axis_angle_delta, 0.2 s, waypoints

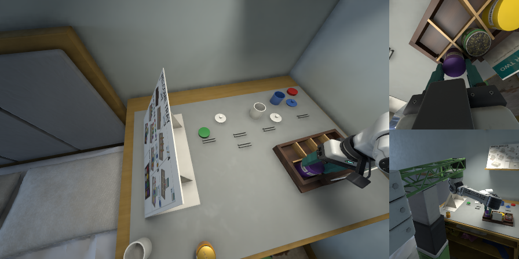R 553 -255 97, 0 0 -100, -55 -83 0, 53. Base. Head -12 58. Camera 510 181 541, 52 -11 -85, -21 -98 0

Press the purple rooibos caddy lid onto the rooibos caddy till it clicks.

position: -0.1 0.0 -0.3; gripper: 6.8
